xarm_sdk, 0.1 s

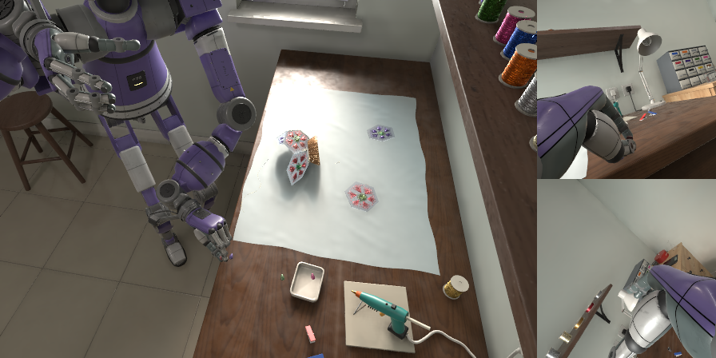R 474 -100 1309, 62 78 -10, 78 -62 2, 96, tips 15 -12 123, 21 106 124, 4 106 125, -13 107 122. L 551 -42 777, 75 0 -66, -60 -40 -69, 0, tips 15 -39 123, 16 -55 125, 7 -44 64, -10 -43 57. Camera 956 -173 1590, -52 36 -78, 57 82 -1
right.set_servo_cartesian([474.2, -99.6, 1308.8, 167.1, -84.1, 64.2])
right.set_gripper_position(850)
right.move_thumb(15.0, -12.1, 123.1)
right.move_index(21.1, 105.7, 124.2)
right.move_middle(4.0, 106.4, 125.3)
right.move_ring(-12.5, 106.7, 121.6)
left.set_servo_cartesian([550.8, -41.7, 777.0, -133.6, -17.4, -74.0])
left.set_gripper_position(0)
left.move_thumb(15.5, -39.4, 123.0)
left.move_index(16.4, -55.4, 124.8)
left.move_middle(6.9, -44.4, 63.6)
left.move_ring(-9.9, -42.6, 56.8)

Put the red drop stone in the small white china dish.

right.set_servo_cartesian([474.3, -99.5, 1308.7, 167.1, -84.0, 64.1])
right.move_thumb(14.9, -12.0, 123.1)
right.move_index(21.1, 105.6, 124.3)
right.move_middle(3.9, 106.3, 125.3)
right.move_ring(-12.6, 106.7, 121.6)
left.set_servo_cartesian([568.1, -30.1, 780.3, -133.6, -17.4, -74.0])
left.set_gripper_position(4)
left.move_thumb(15.5, -41.0, 122.5)
left.move_index(16.6, -54.2, 124.5)
left.move_middle(6.9, -44.1, 65.1)
left.move_ring(-9.9, -42.1, 58.2)
